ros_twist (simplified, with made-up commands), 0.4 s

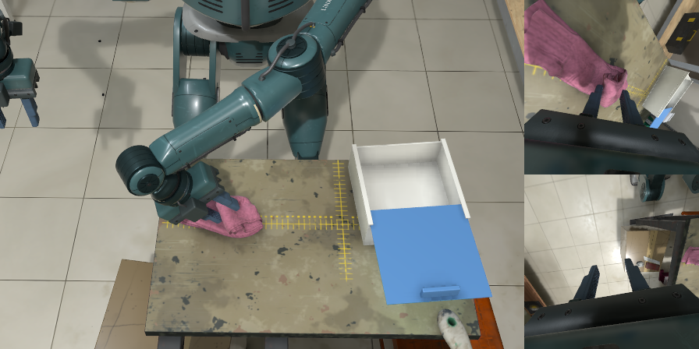R 343 -394 160, 1 -1 -100, -7 100 -1, 46. L 458 -39 45, -18 57 -81, -23 77 59, 32. Base. Camera 1075 28 994, -59 0 -81, 0 100 0

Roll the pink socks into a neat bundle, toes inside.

right_twist: {linear: {x: 0.000, y: 0.000, z: 0.000}, angular: {x: 0.00, y: 0.00, z: 0.00}}
right_gripper: {position: 0.046}
left_twist: {linear: {x: 0.009, y: -0.019, z: 0.065}, angular: {x: -0.59, y: -0.20, z: 0.01}}
left_gripper: {position: 0.032}
cmd_vel: {linear: {x: 0.000, y: 0.000}, angular: {z: 0.000}}
